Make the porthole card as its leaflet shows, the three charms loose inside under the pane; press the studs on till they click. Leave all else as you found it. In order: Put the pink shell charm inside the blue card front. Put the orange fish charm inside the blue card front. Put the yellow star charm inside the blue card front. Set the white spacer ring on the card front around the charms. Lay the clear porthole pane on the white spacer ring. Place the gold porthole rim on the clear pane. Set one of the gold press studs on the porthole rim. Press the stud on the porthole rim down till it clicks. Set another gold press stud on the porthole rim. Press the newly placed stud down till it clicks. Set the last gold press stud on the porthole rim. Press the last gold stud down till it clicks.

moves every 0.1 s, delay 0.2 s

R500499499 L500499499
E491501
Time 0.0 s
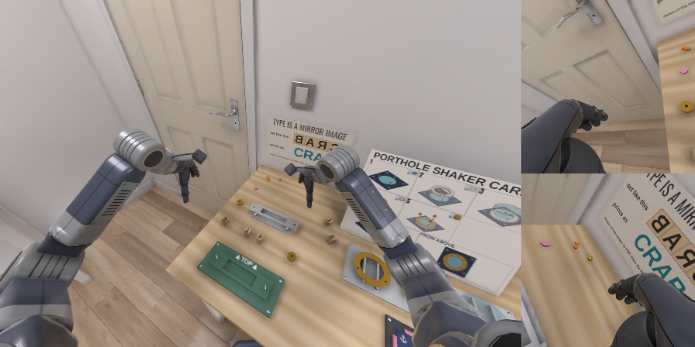C540 R540613358500600500497500600096t515488623i521606624m504606625r487607622l472604602e589608292 L444600353500600500503500400096t515512623i521394624m504394625r487393622l472396602e395593284 E498539

E468504
E436509
E404514
E378518
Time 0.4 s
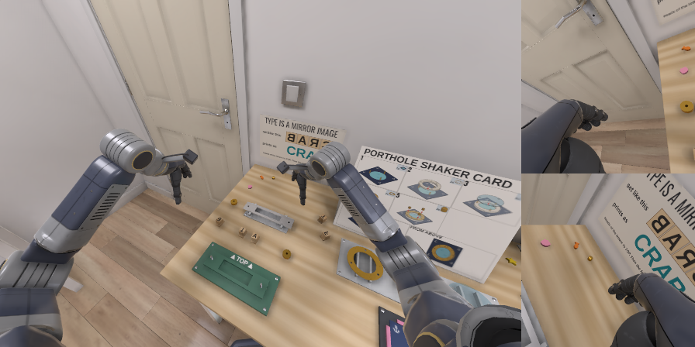C541 R530612361500600500489500599096t515488623i521606624m504606625r487607622l472604602e584608298 L434600348500600500511500401096t515512623i521394624m504394625r487393622l472396602e391592276 E494540

E364519
E363519
E375518
E399515
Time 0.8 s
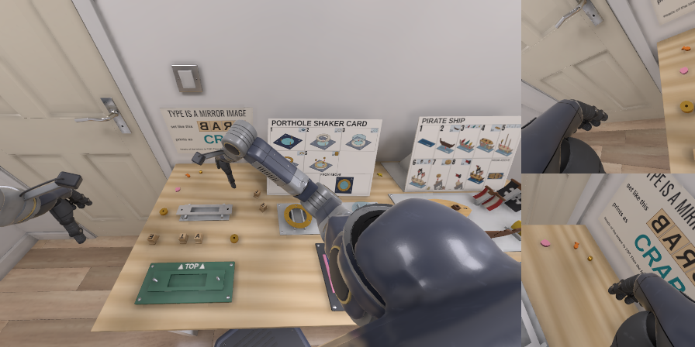C545 R459611359500600500441500580096t515488623i521606624m504606625r487607622l472604602e537606331 L383598299500600500559500420096t515512623i521394624m504394625r487393622l472396602e382591215 E464544

E433510
hold
hold
hold
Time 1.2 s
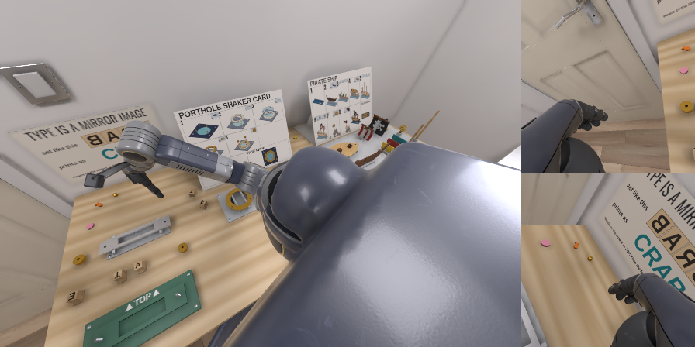C549 R410610331500600500413500549096t515488623i521606624m504606625r487607622l472604602e492605338 L365597246500600500587500451096t515512623i521394624m504394625r487393622l472396602e398590168 E440548

hold
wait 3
R501498500 L501498500
R501492500e500493500 L501492500e500493501
R501485500e500485500 L501485500e500485500
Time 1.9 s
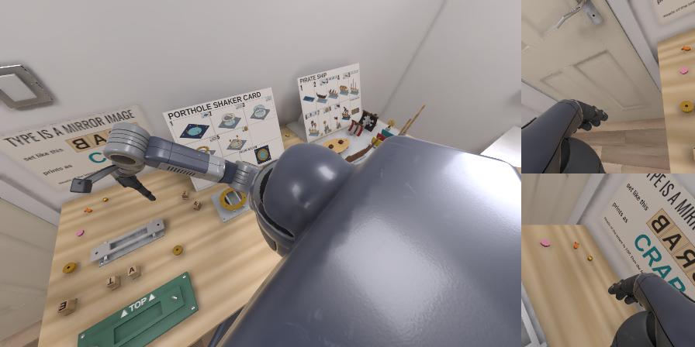C549 R407610328500600500412500547096t515488623i521606624m504606625r487607622l472604602e489605338 L365597242500600500588500453096t515512623i521394624m504394625r487393622l472396602e400589166 E438548

R501479499e499480500 L501479499e500480501
R501474499e497477501 L502474499e498477502
R501476499e498478501 L501476500e499478502
R501479500e499479500 L501478500e499479501
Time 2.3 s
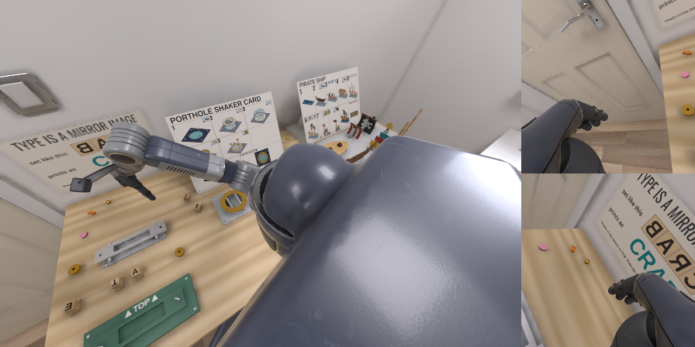C549 R407609328500600500412500547096t515488623i521606624m504606625r487607622l472604602e489605338 L365596242500600500588500453096t515512623i521394624m504394625r487393622l472396602e400589166 E438548

R501480500e500480500 L501479500e500480501
R501480500e500480500 L501480500e500480500
R501479500e500480500 L501480499e500480500
R501479500e499480500 L501479499e500480500
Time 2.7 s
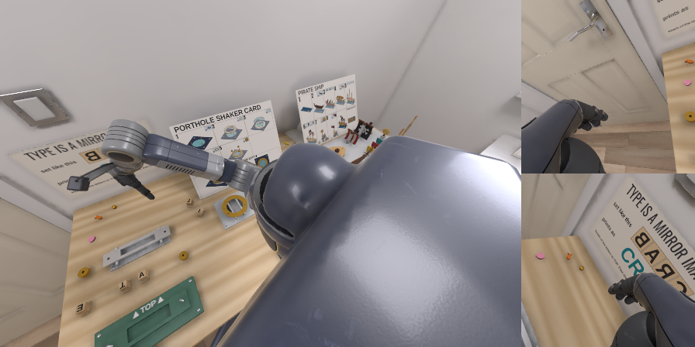C549 R407608328500600500412500547096t515488623i521606624m504606625r487607622l472604602e489604338 L365595242500600500588500453096t515512623i521394624m504394625r487393622l472396602e399588166 E438548

R501480500e500481500 L501480500e500481501
R501481500e500481499 L501481500e500482501
R501482499e501482499 L501483500e501482500
R501487499e503485498 L501487499e502485499
